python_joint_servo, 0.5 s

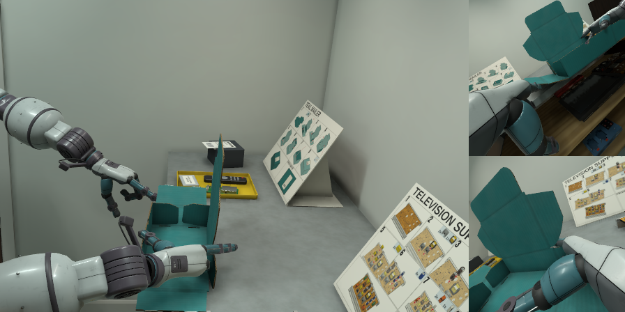R joints 13 13 -2 100 59 -46 17, 658 -113 847, 18 84 -52, 98 -16 8, 119, tips 82 -37 128, 41 168 130, 6 59 148. L joints 14 60 -36 116 16 -26 41, 548 265 803, 27 -15 -95, -88 37 -31, 74, tips 22 -17 153, 36 -168 130, 9 -54 93. Torso joints 543. Base. Camera 461 -1100 1439, 27 91 -31, 96 -26 8
right.servo_j([0.233, 0.225, -0.037, 1.746, 1.036, -0.796, 0.289])
right.gripper.move(0.119)
right.move_thumb(0.082, -0.037, 0.128)
right.move_index(0.041, 0.168, 0.130)
right.move_middle(0.006, 0.059, 0.148)
left.servo_j([0.240, 1.052, -0.625, 2.016, 0.276, -0.459, 0.708])
left.gripper.move(0.074)
left.move_thumb(0.022, -0.017, 0.153)
left.move_index(0.036, -0.168, 0.130)
left.move_middle(0.009, -0.054, 0.093)
torso.move(0.543)
base.move(0.000, 0.000, 0.000)

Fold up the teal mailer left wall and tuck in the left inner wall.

right.servo_j([0.230, 0.221, -0.046, 1.709, 1.078, -0.746, 0.194])
right.move_thumb(0.063, -0.034, 0.139)
right.move_index(0.040, 0.167, 0.132)
right.move_middle(0.005, 0.073, 0.155)
left.servo_j([0.414, 1.125, -0.730, 2.108, 0.509, -0.530, 0.631])
left.gripper.move(0.078)
left.move_index(0.039, -0.178, 0.119)
torso.move(0.542)
